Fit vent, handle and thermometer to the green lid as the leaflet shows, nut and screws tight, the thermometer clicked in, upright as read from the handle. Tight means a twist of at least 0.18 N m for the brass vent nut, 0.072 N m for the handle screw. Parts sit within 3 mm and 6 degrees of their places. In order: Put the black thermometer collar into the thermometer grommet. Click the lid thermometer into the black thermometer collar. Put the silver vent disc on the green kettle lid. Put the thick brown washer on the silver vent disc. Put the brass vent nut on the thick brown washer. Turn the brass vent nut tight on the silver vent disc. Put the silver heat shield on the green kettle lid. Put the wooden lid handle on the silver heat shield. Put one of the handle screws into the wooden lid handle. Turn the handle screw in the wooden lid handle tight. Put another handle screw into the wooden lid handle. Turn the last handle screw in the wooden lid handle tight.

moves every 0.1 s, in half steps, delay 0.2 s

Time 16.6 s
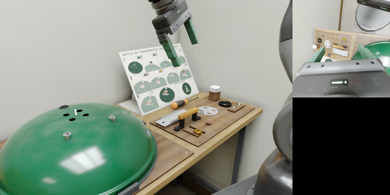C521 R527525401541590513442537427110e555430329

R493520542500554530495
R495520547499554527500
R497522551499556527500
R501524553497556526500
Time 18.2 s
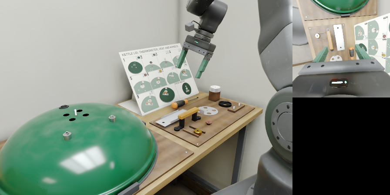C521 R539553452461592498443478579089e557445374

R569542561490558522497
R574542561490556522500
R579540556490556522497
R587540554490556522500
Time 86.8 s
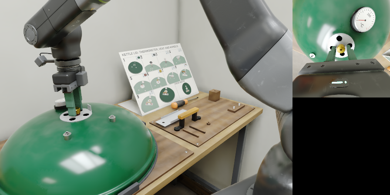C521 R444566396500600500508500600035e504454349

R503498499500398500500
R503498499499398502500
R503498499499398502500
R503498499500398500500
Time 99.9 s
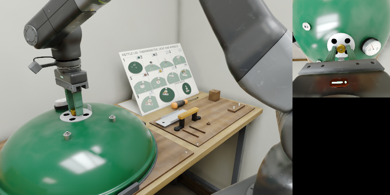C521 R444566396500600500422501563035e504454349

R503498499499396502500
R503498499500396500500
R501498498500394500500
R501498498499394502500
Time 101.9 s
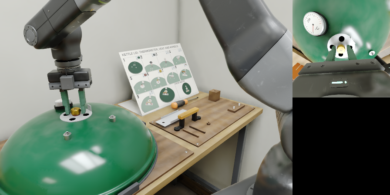C521 R444566396500600500598500518035e504454349

R503498499
hold
hold
hold
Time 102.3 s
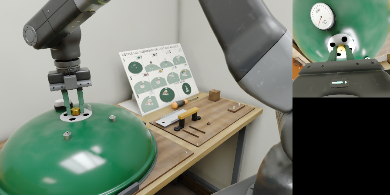C521 R444566395501600500594499535026e504454349

hold
R503498499500544500500
R503498499500588500500
R503498499500602500500
R503498499500602500500
R503498499501602498500
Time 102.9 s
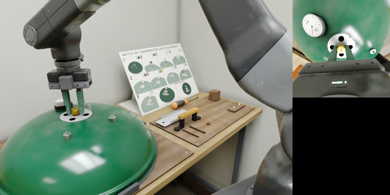C521 R444566395500600499600500493026e504454349

R503498499501602498500
R503498499501602498500
R503498499501602498500
R503498499501602498500
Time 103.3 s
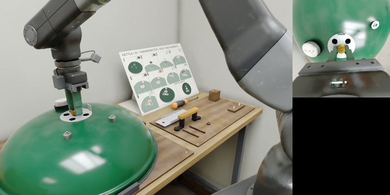C521 R444567395500600499566499425026e504454349

R503498499500604500500
R503498499502604501500
R503498499502602501500
R503498499501602498500
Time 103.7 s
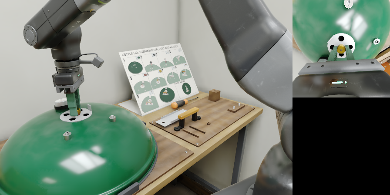C521 R444567395500600499493499400026e504454349

R503498499501602498500
R503498499500602500500
R503498499500604500500
R503498499501604498500
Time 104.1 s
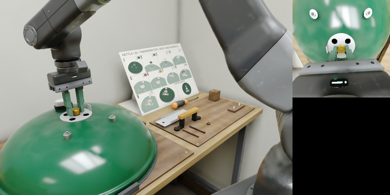C521 R444567395500600499425500434026e504454349

R503498499501602498500
R503498499501602498500
R503498499501602498500
R504498500501602498500
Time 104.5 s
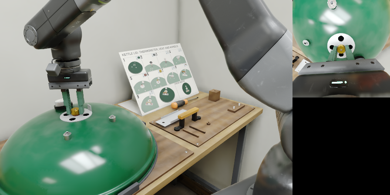C521 R444567395500600499400500507026e504454349

R504498500501604498500
R504498500501604498500
R503498499501602498500
R503498499501604498500
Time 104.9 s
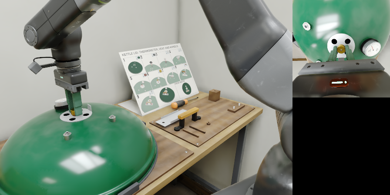C521 R444567395500600499435500576026e504454349

R503498499500598500500
R503498499500560500500
R503498499500522500500
hold
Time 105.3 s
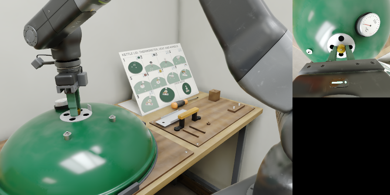C521 R445567395500600500500500600027e504454349

hold
R502498501500512500500
R502498501500520500500
R502498501500514500500
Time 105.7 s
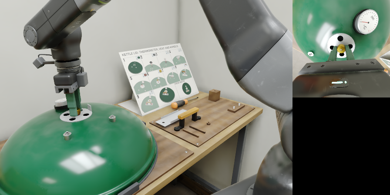C521 R445567395501600500505500600026e504454349

hold
hold
R503498499500502500512
hold
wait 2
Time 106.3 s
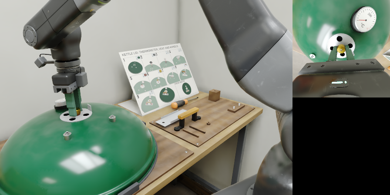C521 R444567395501600500514500599026e504454349

hold
hold
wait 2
R503480499
R505464503499498502500
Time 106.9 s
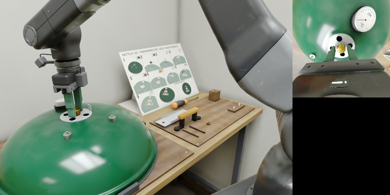C521 R444567395501600500514500599038e504454349

R523464517496494500500
R546474537489488499500
R571492554484482500500
R591508563480478503500
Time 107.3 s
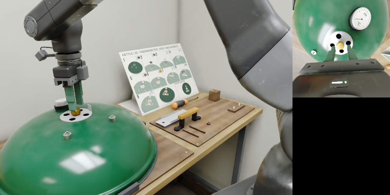C521 R446561397501600498512502599038e507452349

R600514563477474505500
R601512562475472512503
R600514559477472517500
R600516559478474520506
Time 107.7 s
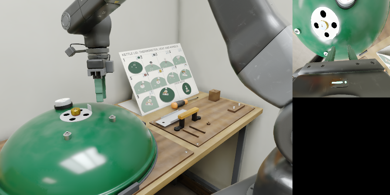C521 R465562410500599483495517598038e514452361

R597520560479474525500
R596526562483472532507
R594530562487474536500
R589534562491476538507
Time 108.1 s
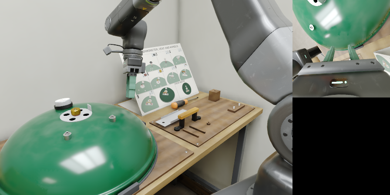C521 R486566424490593466472530591044e524455376

R586536563494478540500
R588538560498480542507
R590540556502482542500
R585542549508484541503
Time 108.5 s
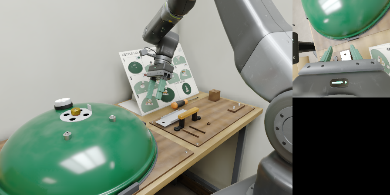C521 R506573438471584455447525581058e536464393

R565550535508490532500
R543556521505494521500
R520550509503496511500
R506538501
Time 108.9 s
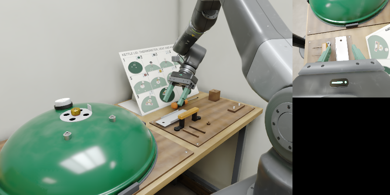C521 R524584449452575454434504575068e550476407

R499518497
R499506497
hold
R499498497
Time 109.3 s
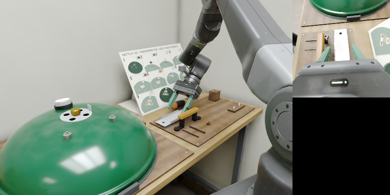C521 R527592450449573454432500574068e553482412

hold
hold
R497498496
hold
R497498496
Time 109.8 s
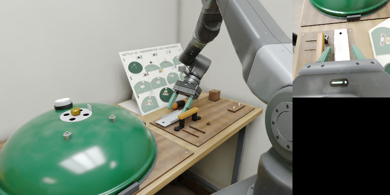C521 R527592450450573454432500574068e553482412

hold
hold
hold
R495508493
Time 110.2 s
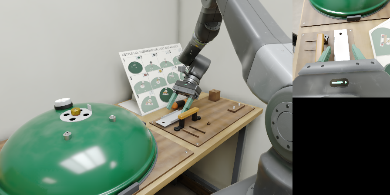C521 R527592450450573454432500574068e552482412

R489518487
R490522490
R497520496
R501512498502500501500
